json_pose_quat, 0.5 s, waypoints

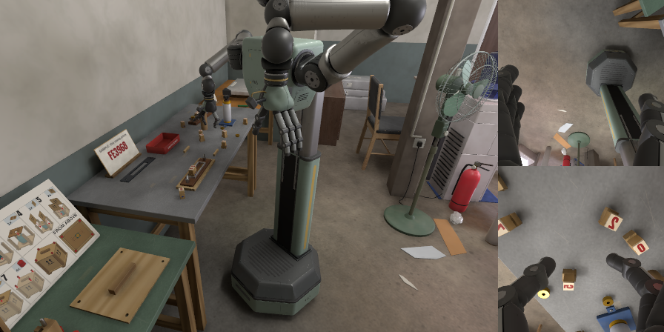R 83 -535 117, 0 -4 -100, 33 -94 4, 56, tips 0 -38 145, 23 103 129, 0 36 147, -23 102 129. L 415 357 433, 1 1 -100, 0 -100 -1, 126, tips 0 76 145, 23 -74 147, 0 -74 147, -23 -74 147. Base. Camera 914 870 757, -54 -67 -50, -78 63 0
{"right": {"position": [0.083, -0.535, 0.117], "rotation": [0.021, 0.986, 0.167, -0.004], "gripper": 0.056, "thumb": [0.000, -0.038, 0.145], "index": [0.023, 0.103, 0.129], "middle": [0.000, 0.036, 0.147], "ring": [-0.023, 0.102, 0.129]}, "left": {"position": [0.415, 0.357, 0.433], "rotation": [0.003, -1.000, 0.001, -0.004], "gripper": 0.126, "thumb": [0.000, 0.076, 0.145], "index": [0.023, -0.074, 0.147], "middle": [0.000, -0.074, 0.147], "ring": [-0.023, -0.074, 0.147]}, "base": [0.000, 0.000, 0.000]}

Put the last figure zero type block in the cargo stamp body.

{"right": {"position": [0.084, -0.532, 0.118], "rotation": [0.023, 0.986, 0.167, -0.005], "thumb": [0.000, -0.039, 0.145], "index": [0.023, 0.102, 0.129], "ring": [-0.023, 0.102, 0.130]}, "left": {"position": [0.417, 0.361, 0.431], "rotation": [0.001, -1.000, 0.000, -0.003]}, "base": [-0.017, -0.023, -0.034]}
